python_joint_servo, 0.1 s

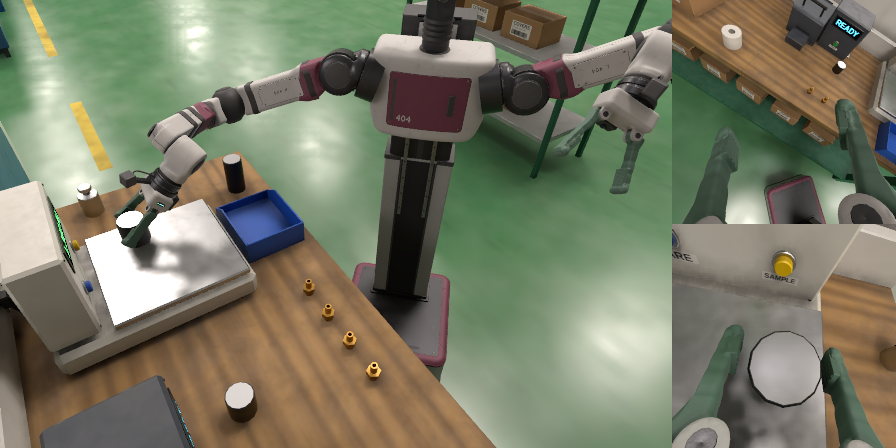R joints 15 71 82 -148 68 50, 489 -597 966, 49 -59 -65, -77 -64 1, 81. L joints 14 118 109 -50 44 23, 437 275 1223, 68 -37 -63, -8 -89 45, 100. Torso joints 740. Camera 1124 7 1656, -73 -16 -67, -22 98 0
right.servo_j([0.270, 1.234, 1.424, -2.574, 1.184, 0.873])
right.gripper.move(0.081)
left.servo_j([0.239, 2.055, 1.896, -0.870, 0.766, 0.401])
left.gripper.move(0.100)
torso.move(0.740)

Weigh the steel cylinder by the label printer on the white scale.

right.servo_j([0.270, 1.234, 1.422, -2.573, 1.183, 0.872])
left.servo_j([0.234, 2.062, 1.896, -0.861, 0.759, 0.395])
